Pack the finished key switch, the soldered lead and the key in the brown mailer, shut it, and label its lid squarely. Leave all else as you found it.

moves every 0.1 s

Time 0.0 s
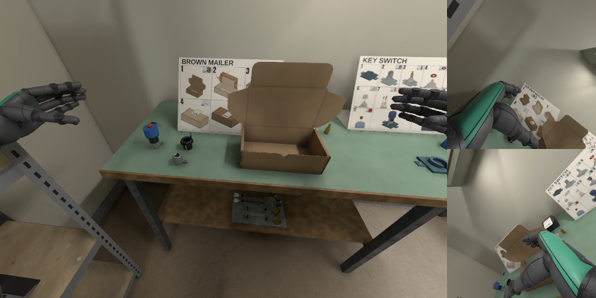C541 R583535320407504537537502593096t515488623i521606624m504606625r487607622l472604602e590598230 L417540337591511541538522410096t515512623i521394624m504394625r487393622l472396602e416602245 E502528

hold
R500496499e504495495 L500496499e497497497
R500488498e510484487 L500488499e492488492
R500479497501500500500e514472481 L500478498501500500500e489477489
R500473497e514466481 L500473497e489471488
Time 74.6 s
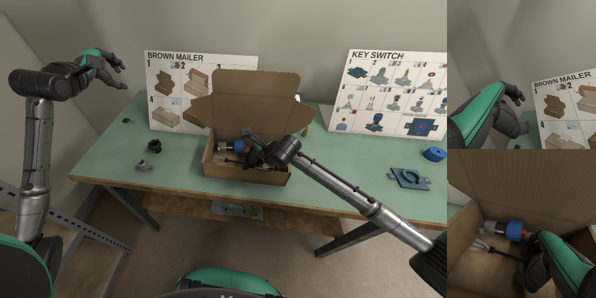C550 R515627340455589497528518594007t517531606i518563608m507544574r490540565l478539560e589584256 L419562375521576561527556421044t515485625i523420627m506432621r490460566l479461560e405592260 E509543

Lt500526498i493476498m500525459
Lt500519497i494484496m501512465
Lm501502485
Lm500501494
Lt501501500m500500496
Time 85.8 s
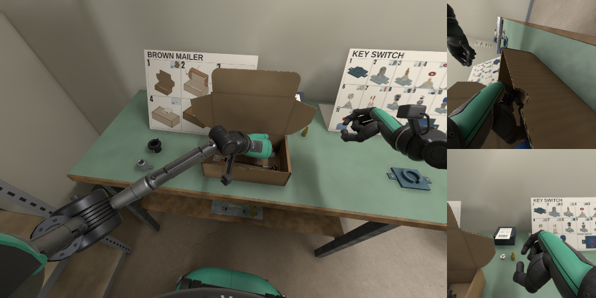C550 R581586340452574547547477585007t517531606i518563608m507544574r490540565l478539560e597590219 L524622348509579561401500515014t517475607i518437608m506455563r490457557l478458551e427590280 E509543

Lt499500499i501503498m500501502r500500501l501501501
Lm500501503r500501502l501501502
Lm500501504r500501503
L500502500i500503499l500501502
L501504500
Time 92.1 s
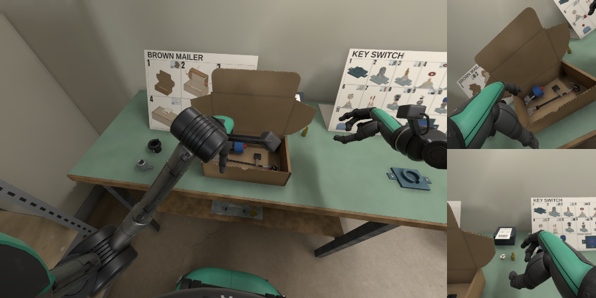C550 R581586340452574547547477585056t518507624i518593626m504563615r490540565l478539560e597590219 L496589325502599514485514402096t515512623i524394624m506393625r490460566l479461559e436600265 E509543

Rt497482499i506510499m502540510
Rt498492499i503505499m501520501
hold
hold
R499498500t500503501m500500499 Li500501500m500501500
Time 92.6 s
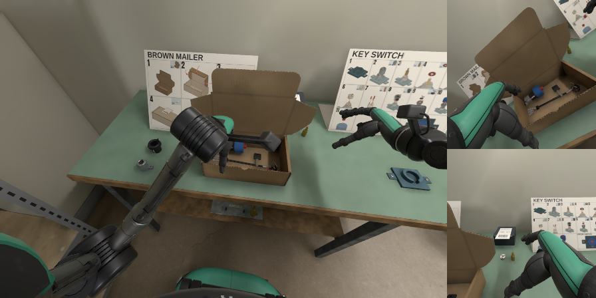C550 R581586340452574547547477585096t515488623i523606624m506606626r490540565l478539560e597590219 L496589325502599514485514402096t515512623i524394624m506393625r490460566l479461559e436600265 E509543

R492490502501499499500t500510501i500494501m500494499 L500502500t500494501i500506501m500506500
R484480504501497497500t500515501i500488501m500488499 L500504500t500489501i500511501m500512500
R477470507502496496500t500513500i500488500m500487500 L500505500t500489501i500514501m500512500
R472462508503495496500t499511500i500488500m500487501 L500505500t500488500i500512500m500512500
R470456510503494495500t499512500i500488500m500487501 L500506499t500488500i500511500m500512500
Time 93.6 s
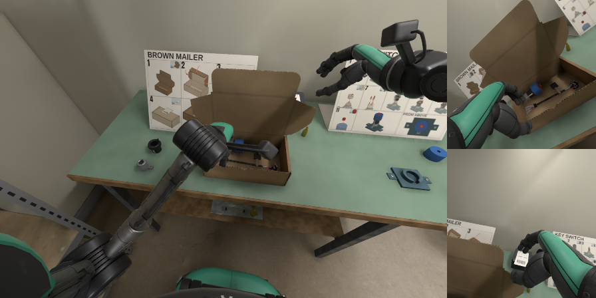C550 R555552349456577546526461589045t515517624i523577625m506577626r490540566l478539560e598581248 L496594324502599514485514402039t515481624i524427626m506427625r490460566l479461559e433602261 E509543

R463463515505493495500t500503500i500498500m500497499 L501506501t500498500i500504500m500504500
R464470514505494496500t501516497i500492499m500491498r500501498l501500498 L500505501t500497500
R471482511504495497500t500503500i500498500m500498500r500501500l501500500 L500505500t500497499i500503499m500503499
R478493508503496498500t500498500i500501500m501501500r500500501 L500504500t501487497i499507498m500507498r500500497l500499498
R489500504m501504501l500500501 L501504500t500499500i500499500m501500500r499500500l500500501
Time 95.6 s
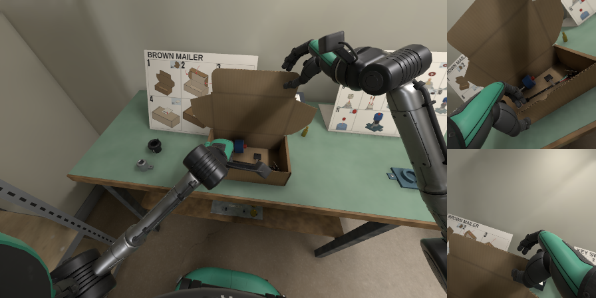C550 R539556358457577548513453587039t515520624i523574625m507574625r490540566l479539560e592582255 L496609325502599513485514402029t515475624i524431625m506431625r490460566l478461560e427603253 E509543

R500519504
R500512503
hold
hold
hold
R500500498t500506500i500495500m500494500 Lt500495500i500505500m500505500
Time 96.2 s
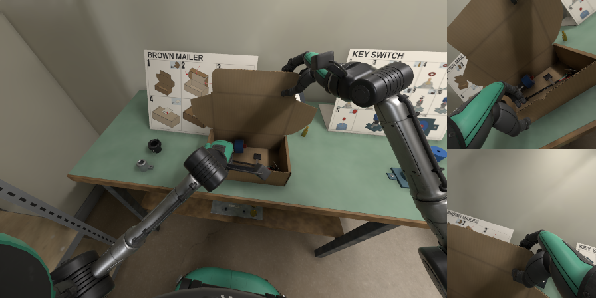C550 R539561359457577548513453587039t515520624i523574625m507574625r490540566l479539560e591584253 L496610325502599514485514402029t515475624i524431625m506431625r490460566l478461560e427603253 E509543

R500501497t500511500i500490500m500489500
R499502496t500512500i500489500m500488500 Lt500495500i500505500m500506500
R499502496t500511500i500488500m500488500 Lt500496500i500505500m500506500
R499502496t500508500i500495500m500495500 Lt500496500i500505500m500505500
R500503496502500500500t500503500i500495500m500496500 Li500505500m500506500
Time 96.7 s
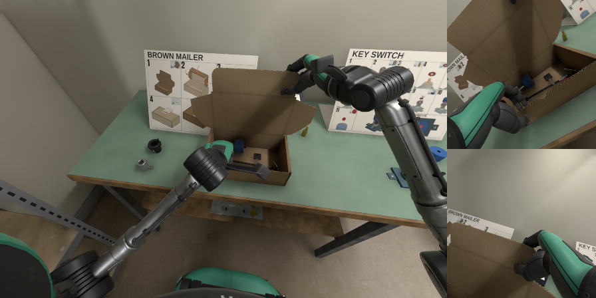C550 R539562358457577548513453587010t515534624i523560625m507559626r490540566l479539560e591585252 L496610325502599514485514402014t515468624i524439625m506439626r490460566l478461560e427603253 E509543

R499504493509500499500t500499500i500499500 Lt500496500i500505500m500506500
R499505491517500498500t501507498i499495499m499494498r500500499l500500499 Lt500496500i500505500m500506500
R499506489524500496500t502520492i498490496m499490495r500500497l500500497 Lt500496500i500505500m500506500
R498507490528500496500t503530486i498485494m499486492l501500497 Lt500496500i500506500m500505500
R498508492531500496500t503527487i498487495m499490495r500500497 Lt499496500i500505500m500501499
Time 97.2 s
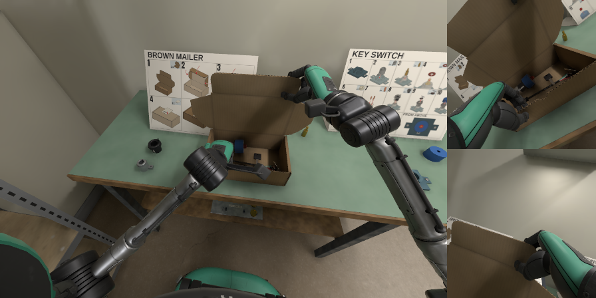C550 R538563354460564566511432573001t516538623i523556624m506551623r490540564l478539558e590592238 L496610325502599514485514402003t516463624i524445626m506446627r490460566l478461560e427603253 E509543

R499509493532500496500t502526488r500500497l501501498 Lt499496500i500501499
R499510494532500495500t502525488l501500498 Lt500495498i499504498m500505497
R499511495532500495500t501522490i498491497m500493496r500500497l500500498 Lt502484493i497510496m499511495r500500498l501500498
R499512496532500496500t501519492i499493498m500495497r500500497l500500498 Lt504474488i496516494m499516492r500500497
R499512498532500496500t500515494i499495498m500496498l500500498 Lt504472486i496517493m498517491r500500497l501500497
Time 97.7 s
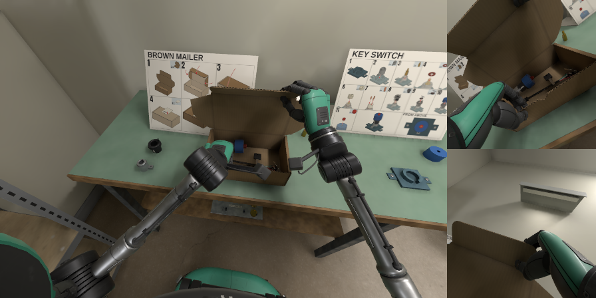C550 R538566351463520591503403522000t516539623i523555624m506551623r490540560l479540554e576602225 L496610325502599514485514402000t515460624i524448626m505447626r490460564l479461558e427603253 E509543

R499512499532500496500t500512495i500496498m500497498r500501497l500501498 L500500500r500500497l501500497
R499512499530500496500t500510496i500497499l500501498 Lr500500497
R499508500520500498500t499509497m500497499 Lt503471486m498514492r500500497l500500498
R499504501509500499500t500513495i499494498m499495497r499501499l500501499 Lr500500497l500500498
Rt500515494i498492497m499493496
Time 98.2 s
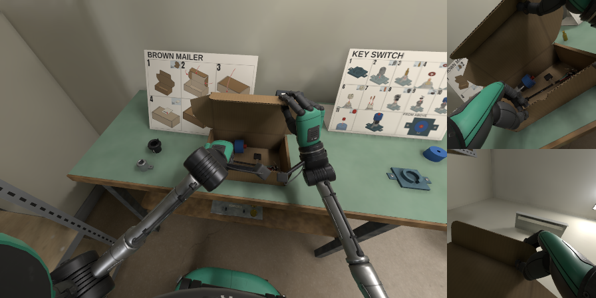C550 R538568350464485592497401483000t516539623i523556624m506552623r490541557l478541552e567604229 L496610325502599514486514402000t516461624i528449625m508449625r490460560l479461555e427603253 E509543

Ri499493498r500502499 Li492515493r500499497l500499498
R499500501498500500500t500511496i499495499m500495498 Lt502477490i493512494m497511494r500499498
R500495502488500502500t500504499i500499500m500498500r500499500 Lt501492497i497504498m499504498r500500501l501500500
R500488503478500504500t500499500i500501500m500501500 Lt500501500i500499500m500499500l500501501
R503484502472500504500t500499500i500502500m500502500 Lt500501500i501499500m500499500
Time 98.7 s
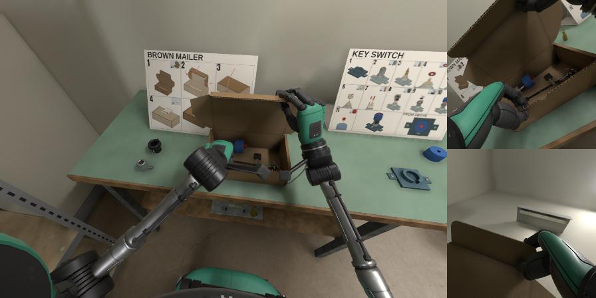C550 R538567351464499593500400499002t516537623i523556624m506552623r490541556l478541551e569604226 L496610325502599514485514402000t517462624i527448625m509448626r491460559l479461553e427603253 E509543

R507483501470500504500t500499500i500502500m500503500 Lt500502500i501498500m500498500
R515485501470501504500t500500499i500502500m500503500 Lt500502500i501498500m500498500
R523487501471501505500t499496500i500506500m500508501r500500502l500499501 L500498500t499505500i501493500m500493499r500500501l501500501
R534493499474500505500t499491500i500511500m500512501r500500504l500500503 L500488500t499510500i499488499m499488499r500500503l501500502
R542497498476500505500t499490501i500509501m500511502r500501505l500499503 L499476501500500499500t499511500i497487500m499487500r500500504e505498513
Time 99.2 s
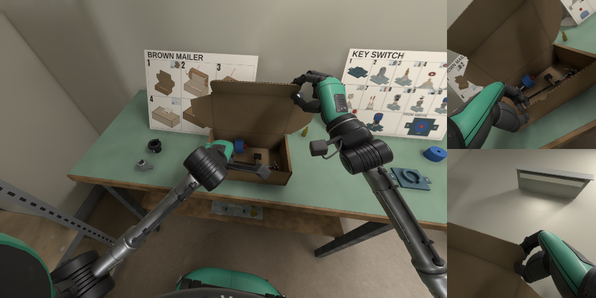C550 R546562351462542582508413548016t515532623i523564625m506561624r490541558l478541552e592593227 L496608325502599514485514402012t516468624i529441625m509440625r491460561l479461555e428603254 E509543

R538500500475499507500t500494501i500504501m500507501r500499505l501498504 L497469507499500497500t499507500m498491500r500500504l500500502
R527502503474497511500r500499504l501498505 L491469515498500494500i497496500l500500502
R519504504474496514500r500499503 L479474530496500487500i498499500m499499500r499500502
R519507503474496516500r500500502 L465482541495500480500r499500502l500500502
R524510500474497517500r500500502l500500502 L451487541493500474500i499500500l500500502
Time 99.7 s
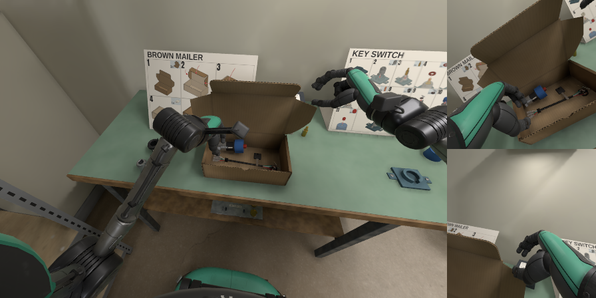C550 R560565351446564555519445581027t515525624i523568625m506568625r490540564l479539558e614568229 L489595335519598508487511401028t515475624i524432625m507432625r490460565l479461558e428601260 E509543

R531514499475497518500l500500501 L442487534493499470500r500500501
R532518499477497520500 L439485529493499468500
R527523501479496521500 L443483531493499468500
R515528504481496521500 L455481540493499468500
R503529507484497520500 L469481549494499469500
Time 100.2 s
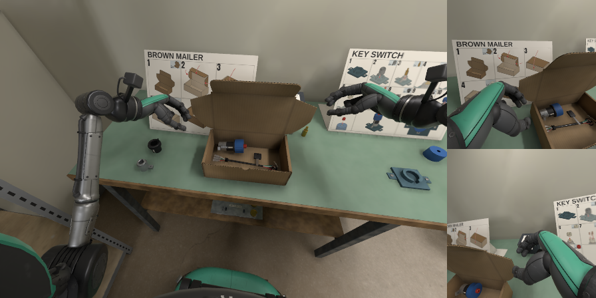C550 R573575351422557527525488596027t515525624i523568625m506568625r490540566l479539560e617562231 L463585353568573497493503400028t515475624i524432625m507432625r490460566l479461559e424600261 E509543

R487520507490498513500 L488487547495500474500
R475508505 L504493538497500480500
R472500503 L518497520499499489500
R476499502 L527499504500499496500e504501499
R485499501 L529500496e500503494
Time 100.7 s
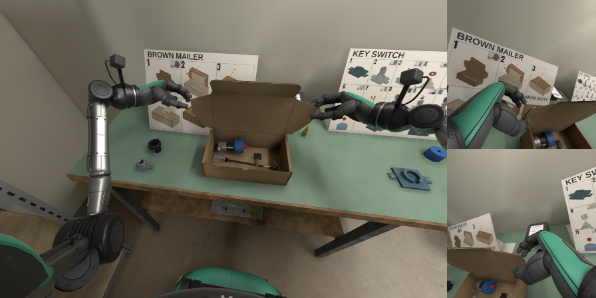C550 R562580353416550521524500597027t515525624i523568625m506568625r490540566l479539560e614567236 L466580368587549494493500400028t515475624i524432625m507432625r490460566l479461559e429596271 E509543

L524500495
L514500497
hold
R500499500
hold
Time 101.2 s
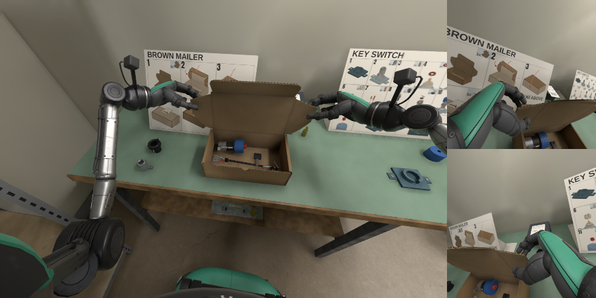C550 R561580353416550521524500597027t515525624i523568625m506568625r490540566l479539560e613567237 L473581367587550495494500400028t515475624i524432625m507432625r490460566l479461559e430597270 E509543

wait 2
Rt500505500i500495500m500496500 Lt500495500i500504500m499505500
hold
Rt500505500i500494500m500496500 Li500504500m500505500
Rt500505500i500494500m500496500 Lt500496500i500505500m500505500
Rt500504500i500494500m500496500 Lt500496500m500505500
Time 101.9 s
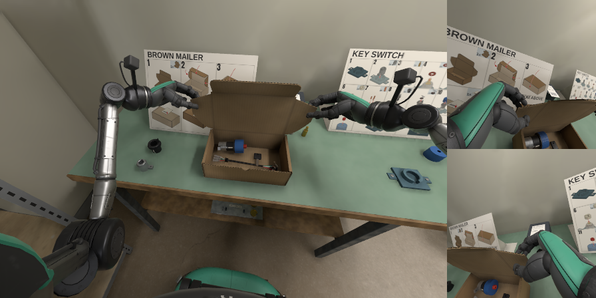C550 R561580353416550521524500597016t515531624i523561626m506563625r490540566l479539560e614567237 L473581367587550494494500400017t515470624i524437625m506438625r490460566l479461559e430597270 E509543

Rt500504500i500494500m500496500 Lt500496500i500505500m500505500
Rt499505500i500494500m500496500 Lt500496500i500505500m500505500
Rt499505500i500494500m500496501 Lt500496500i500505500m500505500
Rt500505500i500499499m500496500 Lt500496500i500505500m500505500
Rt500505500m500495500 Lt500496500i500505500m500505500
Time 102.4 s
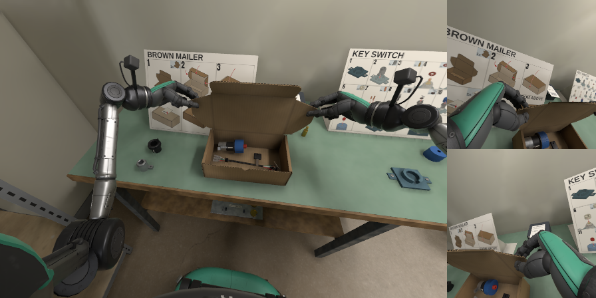C550 R561580353416550521524500597002t515538625i524554626m506557626r490540566l479539560e613567237 L473581367587550494494500400004t515464624i524445625m506446625r490460566l479461559e430597270 E509543

Rm500494500 Lt500495500i500505500m500504500
Rt500502500i500499500m500499500 Lt500497499i499501499m500501499
Rt501507497i499496499m500497497r500500499l500500499 Lt501492497i499502498m500503497r500499498l500499499
Rt502513495i499494498m499495496r500500497l501500497 L501500500t501487494i498504497m499506496r500500497l501500497
Rt502515494i499493498m499493496 Lt501487495i499505498l501499497
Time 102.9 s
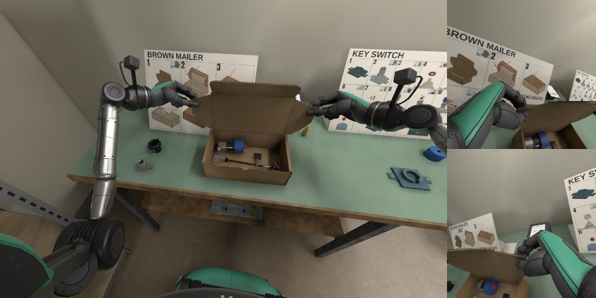C550 R561580353416550521524500597000t515541624i523554625m506555625r490540565l479539558e613567237 L473581367586550494494500400000t515461624i523447625m506447625r490459564l479461558e430597270 E509543

Rr500500497l501501497 Lm499507497r500500497
Rr500500497l501501497 Lr500500497l501500498
Ri498493497 Ll500500498
Rr500500497l500500498 Lr500500497l500500498
hold
Rr500501497l500500498 Lr500499497l500499498
R500500497499505500500 L499500496500494500500e496504491
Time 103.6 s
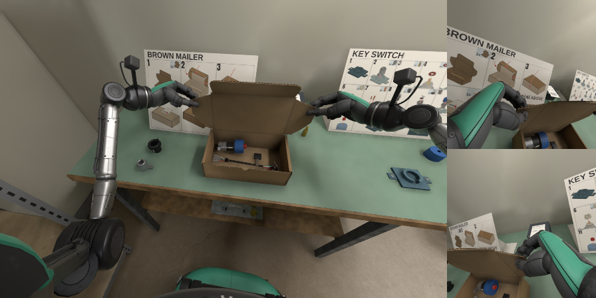C550 R561580353416550521524500597000t515541624i524554625m506555625r490540558l479540553e613567237 L473581367587550495494500400000t515461624i523448625m506447625r490459558l479460553e430597270 E509543

R498501491499514499500 L500500489500485500500e492510474
R495501485500520499500t501513495r500501499l500501499 L500499482500479500500r500499498l500499498e494514463
R491501483501520500500e503503479 L501499479500477500500e496513462
R490501485501520501500e490526482 L503500481500477499500e497510464
R487502485501522501500m500492496r499501499l500501499e477544484 L507500481500476499500m500509496r499499499e500509465
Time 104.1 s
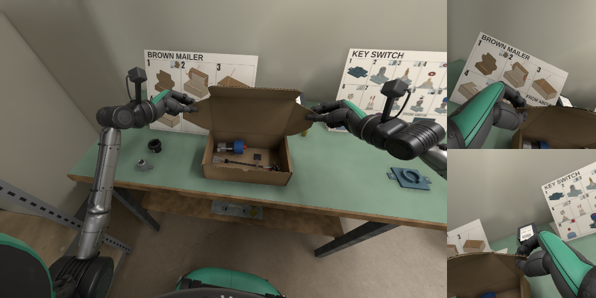C550 R559580348428550547554499584000t514542624i523554625m506556625r490541557l478541552e615567228 L473581360582550527531500405000t513460623i523448624m506446626r490458556l478458551e427603254 E509543

R485502483501526500500e467552486 L510501479501475499500e508508465
R481503481502528500500e457555491 L513502476502473498500e518508464
R478504482503528501500e449553496 L516503476503473498500e527507465
R476506483505528501500e444549498 L518505477504473498500e531505466
R475509483506528501500 L519507478505473497500e532502468
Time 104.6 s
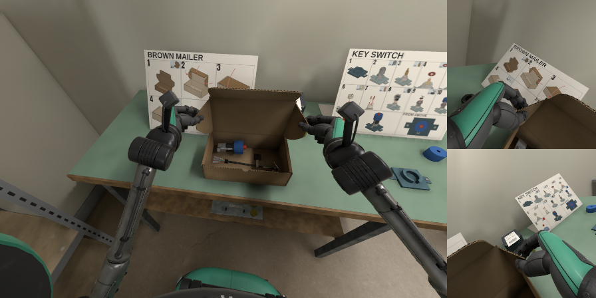C550 R551582340458546579587496549000t515542624i524556626m506555625r490542556l478541551e595592223 L478583350561546564571504429000t515461623i524447625m507447625r489458556l478458551e435606236 E509543

R474513482507527502500 L519512477506473496500e527499469
R474518480509525502500 L520517476508475496500e519497473
R479526479513518501500 L515524475512482496500e493497478
R487533478516508499500 L508532476516491497500e465497485
R493535481514501498500 L502533481515499498500e453495494
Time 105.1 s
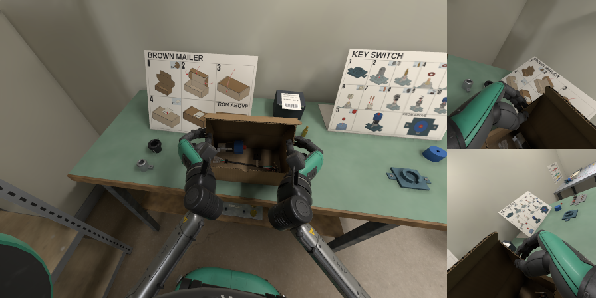C550 R544591330485525596598490518000t517541624i524557626m506554625r490542556l478541551e575602216 L483592338540526588589510456000t516461624i524446625m507448625r489458556l478458551e436605224 E509543

R497531486511497497500m499495498r500501499 L499530488512503499500e460494499
R499521493506497498500 L499520495507503500500
R499512498502498499500 L501511499503502500500
hold
Rt499512496
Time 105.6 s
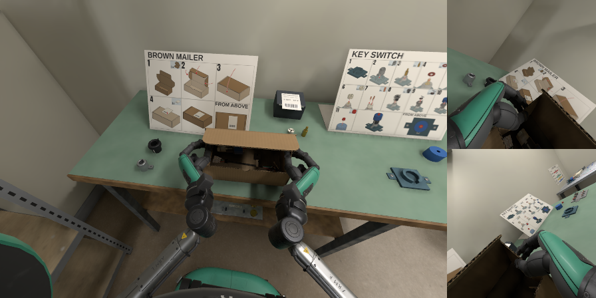C550 R544597327483516597597487519000t516541624i524557626m506554625r490543556l478542551e578601210 L482598336543516589588513455000t516461624i524446625m507448625r489458556l478458551e426603223 E509543

Lt501489497m499507496r500499500
R499503501 Lt500495498i499503499m499503498
Lt500500499i500499500m500499500r500501500
Rt498512495i497488496 Lt500501500r500501500
Lt500502500i500498500m500498500
Lt500502500i500498500m500498500
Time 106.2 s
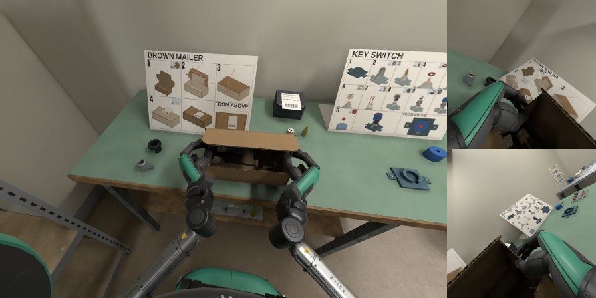C550 R544597327483516597597487519000t516541624i523556626m506554625r490543556l478542551e578601210 L482598336543517589588513455004t516464624i524443626m507446625r490458556l478458551e426603223 E509543

Ri498490496 Lt500504500i500497500m500496500
Lt500505500i500494499m500490500r500500503l500501503
Lm500490500r500501503
Ri498489495m500496498 Lt499502501i499495500m500494500r500501507l501502506
R498503501 Li500499500m499500500l501501503
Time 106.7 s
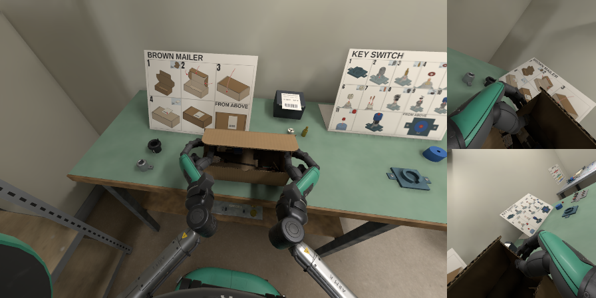C550 R544597327483516597597487519000t516541624i524556625m506554625r490543556l478542551e578601210 L482599336543517589588513455018t515469624i524436625m507435625r490459561l478460555e426603223 E509543

L499500500m500502500
Li500502500m500502500r500500502l500500502
Lr500500502
Lr500500502
Lt500501499i500499500m500499500l500500502
Rt497513495i498489496 L494498493t500506499i500494500m500494500r500500501
L485496483t500512500i500488500m500488500l501500501
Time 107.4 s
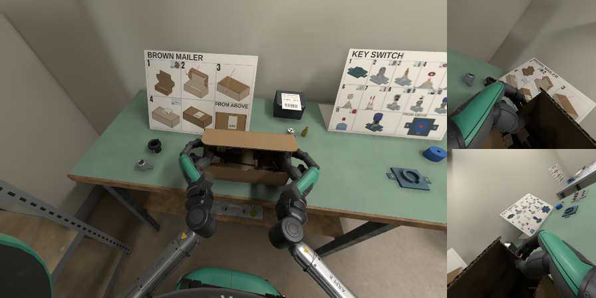C550 R544597327483517597597487519000t516540624i524556625m506553624r490543556l478542551e578601210 L482598335543517589588513455019t515470624i524436625m507436625r490459566l478461559e425603222 E509543

L473494482496504505500t500516500i500484500m500484500
Rm500497499 L466492490491510511500t500518500i500483500m500483500
L470487504486514515500t500517500i500484500m500484500e447478508
L480483516484516517500t500511500e450481531
L489478524484517518500e455481550
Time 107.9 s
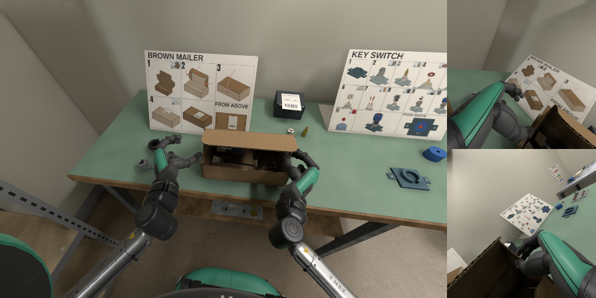C550 R544598327483517597597487519000t515541624i524556625m506554625r490543556l478542551e578601210 L469594333552540575576519438067t515494625i524412625m507412625r490459566l479461559e403594223 E509543

L496477525484518519500e461479561
L502475523483519519500
L507475519483518519500
L512474513483518519500
L518475507483518520500
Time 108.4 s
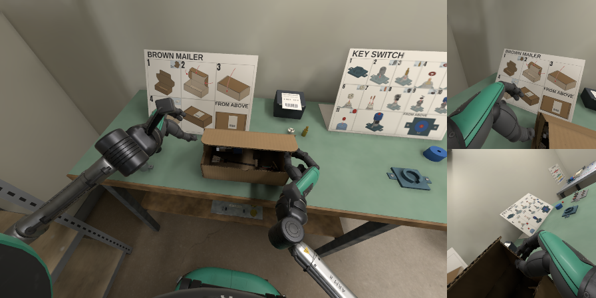C550 R544597327483517597597487519000t515540624i524556625m506554625r490543556l478542551e578601209 L470582342551575543546518413070t515496624i524411625m507410625r490459566l479461559e391583255 E509543

L524474501483518520500
L529473497483518519500
L535475495483519519500
L540477493483519519500e548474562
L549482490484518519500e547460559
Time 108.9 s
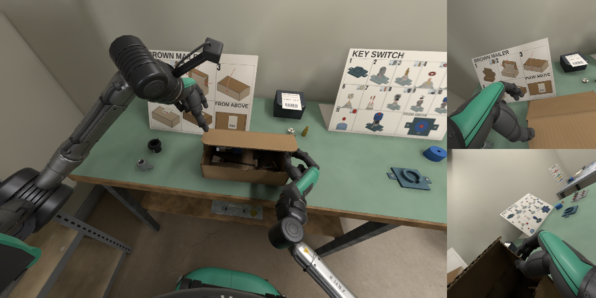C550 R544597327483517597597487519000t515541624i524556625m506554625r490543556l478542551e578601210 L484571339528596504513500401070t515496624i524411625m507410625r490459566l479461559e409574287 E509543

L558488488485517518500e547448553
L564495488486516517500e549445544
L566500488488514515500e553445534
L560506488490511512500e550453522
L551512490492508509500e543465512
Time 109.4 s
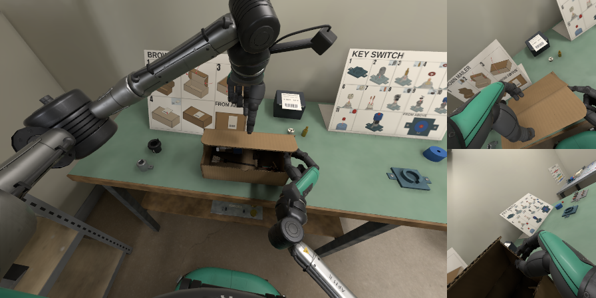C550 R543598327483517597597487519000t515540624i524556625m506554625r490543556l478542551e578601210 L513569332497597476491476403070t515496624i524411625m507410625r490459566l479461559e435548308 E509543

L536517494495505505500e529478505
L522521497498503502500e514488502
L512521499499501499500e505496501
L508520499e502504500
L505514500e501507499
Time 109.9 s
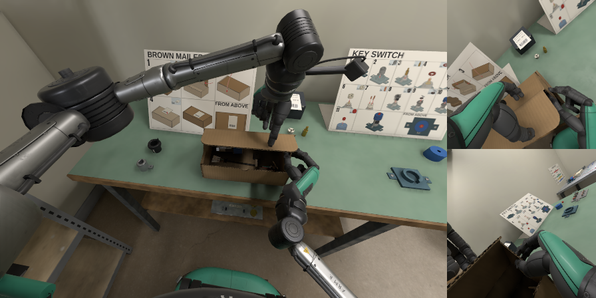C550 R544597327483517597597487519000t515540624i524556625m506554625r490543556l478542551e578601210 L525578329490595471487470405070t515496624i524411625m507410625r490459566l479461559e444542309 E509543

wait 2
Lt501499500
hold
Rt496512495m500498499
hold
L500501501t501499500
hold
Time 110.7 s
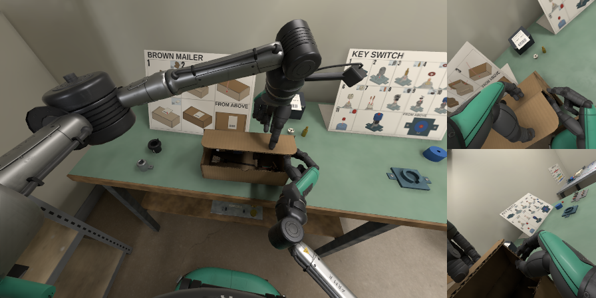C550 R544598327483517597597487519000t515540624i524555625m506554625r490543556l478542551e578601210 L525580330491595472487471405071t515496624i524411625m507410625r490459566l479461559e444543309 E509543

hold
Rt497512496
Rt499505499i499495499m500499500
Rt500499500i500501500m500501500
Lt501498501
Rt500498500i500502500m500502500
Rt500498500i500502500m500502500
Rt500496500i500503500m500504500 Lt501498500
Rt500494500i499506499m500506500r500499504l500499504
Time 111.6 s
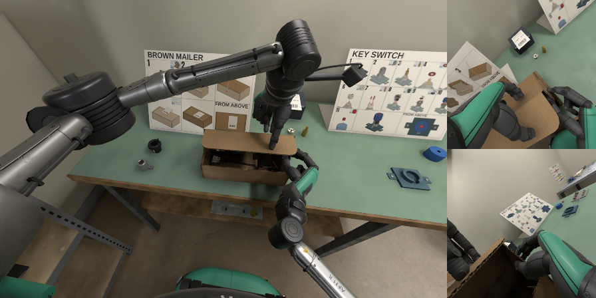C550 R543598327483517597597487520006t515537625i524559626m506557625r490543556l478542551e578601210 L525580330491595471487470405070t515496625i524411625m507410625r490459566l479461559e444543309 E509543

Rr500499503l500499503
Ri500502500r500498507l501498506
Rr500499504l500500503 Lt500498500
Rm500501500l500500503
Rr500500502l500500502
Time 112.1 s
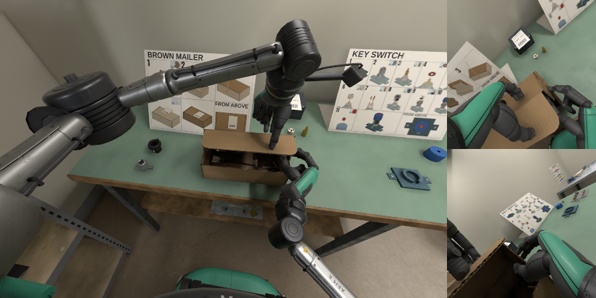C550 R543598327483517597597487520015t515532625i524563625m506562625r490541563l478540557e578601210 L525580330491595471487470405070t515496625i524411625m507410625r490459566l479461559e444543309 E509543

Rr500500502
Rr500500502
Rt500499500m500501500r500500502l501500501
R504498491t500493500i500506500m500506500
R509496479t500488500i500512500m500512500
R522496472t500484500i499516500m500516500l500499501
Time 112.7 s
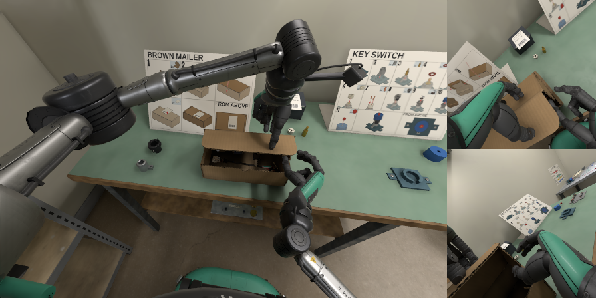C550 R546597321482518597597487520032t515523625i524571625m506571625r490541566l479540559e581599206 L525580330491595471487470405070t515496625i524411625m507410625r490459566l479461559e444543309 E509543

R536498473500499500500t500482500i499517500m500517500e539472474
R548505485498494500500t500482500i500517500m500518500e552460480
R554514500495488499500t500481500i500518500m500518500e548455480
R541523520491480498500e529469488
R518530537488474496500e511491506
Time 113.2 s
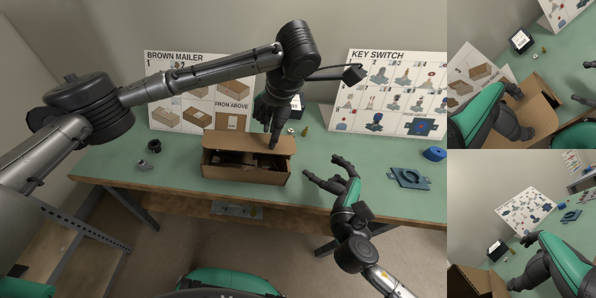C550 R566604321463526589590488542084t515497625i524596626m506596625r490541566l478539560e600582196 L525580330491595472487471405069t515495625i524411625m507410625r490459566l479461559e443543309 E509543

R497530547488471495500e510501529 Lt500500499
R486525548488469494500e522492549
R485517539490471493500e530478555
R489510527491474492500 Lt499500500
R491505519492477492500
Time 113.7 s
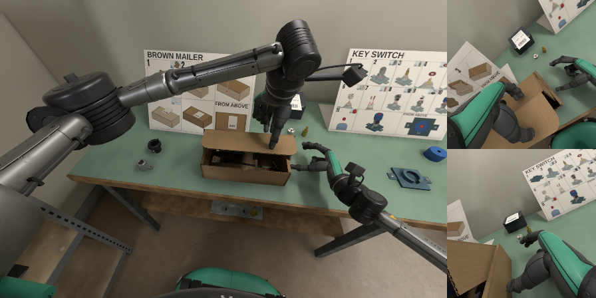C550 R559615339430546555558491581085t515496625i524597626m506597625r490541566l478539560e610576216 L525580330491595471487471405070t515495624i524411625m507410625r490459566l479461559e444543309 E509543

R493501514494481493500
R495499510495484494500 Lt500500501
R495498508496485494500
R495497507496485494500
R495496507497485494500
